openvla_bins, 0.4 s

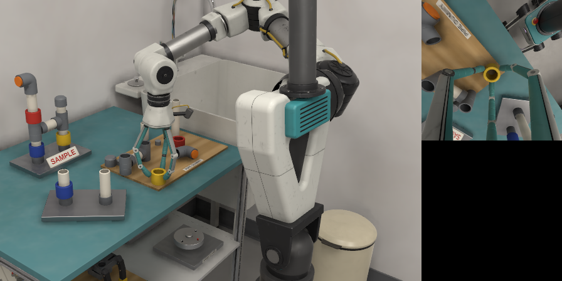R -143 87 1491, -4 90 42, -26 40 -88, 41, tips 0 -26 200, 24 14 200, -23 14 200. Base. Camera 759, 5 -90 -43

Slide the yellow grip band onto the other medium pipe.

128 130 129 128 128 128 30 128 141 123 111 119 121 144 118 121 128 128 128
